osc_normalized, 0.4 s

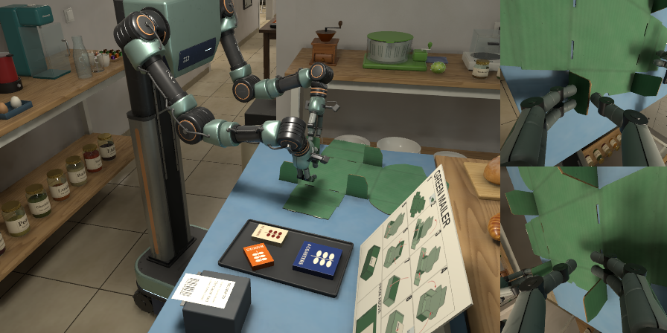R 599 -110 65, 7 62 -78, -8 -78 -62, 20, tips 0 -19 146, 12 18 147, -12 19 147. L 518 110 66, 6 -47 -88, 5 -88 47, 20, tips 0 19 146, 12 -18 147, -12 -18 147. Base. Camera 979 -1244 734, -41 77 -48, 89 46 -3

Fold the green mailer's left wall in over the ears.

[0.084, 0.546, -0.072, 0.120, -0.001, -0.021, 0.69, 0.000, 0.000, 0.000, 0.000, 0.000, 0.000, 0.000, 0.000, 0.000, -0.014, 0.003, -0.050, 0.127, -0.020, -0.062, 0.69, 0.000, 0.000, 0.000, 0.000, 0.000, 0.000, 0.000, 0.000, 0.000, 0.000, 0.000, 0.000]
